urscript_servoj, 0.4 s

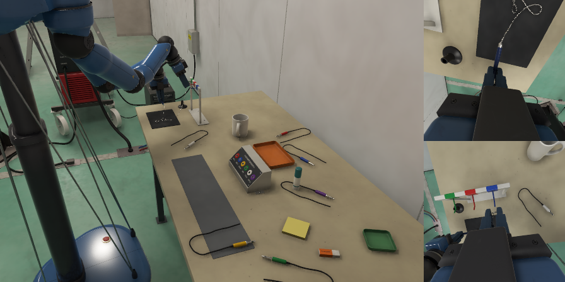R joints -43 45 64 -18 -94 48, 604 176 217, 39 -6 -92, -15 -99 0, 12. L joints 21 20 82 2 -100 -117, 539 381 66, 5 -1 -100, -99 12 -5, 8. Torso joints 771. Base. Camera -44 -1343 850, 40 77 -50, 89 -46 0
servoj([-0.7466, 0.7824, 1.1218, -0.3121, -1.6362, 0.8357]) # right
rq_move(222) # right
servoj([0.3586, 0.3509, 1.4375, 0.0273, -1.7449, -2.0478]) # left
rq_move(235) # left
set_torso([0.771])
set_base([0.000, 0.000, 0.0000])

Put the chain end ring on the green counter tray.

servoj([-0.7028, 0.6200, 1.4959, -0.3205, -1.8006, 0.7055]) # right
rq_move(231) # right
servoj([0.3498, 0.2571, 1.7189, 0.1036, -1.7752, -1.9138]) # left
rq_move(255) # left
set_base([0.000, 0.000, -0.0001])
